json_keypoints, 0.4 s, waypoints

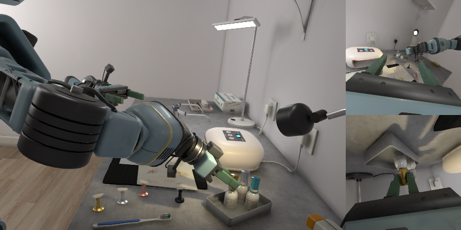R 487 -634 77, 61 -53 -59, 66 75 1, 20. L 483 -226 204, 8 -100 1, -100 -8 2, 85. Camera -94 -929 433, 72 63 -29, 68 -73 7
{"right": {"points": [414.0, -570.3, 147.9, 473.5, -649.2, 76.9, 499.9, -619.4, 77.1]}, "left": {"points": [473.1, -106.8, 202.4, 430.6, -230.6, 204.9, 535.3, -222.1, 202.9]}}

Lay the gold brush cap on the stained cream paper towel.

{"right": {"points": [414.8, -571.1, 179.8, 480.9, -642.2, 108.5, 494.1, -627.2, 108.6]}, "left": {"points": [472.4, -106.7, 203.2, 430.4, -230.8, 204.1, 535.1, -221.7, 203.1]}}
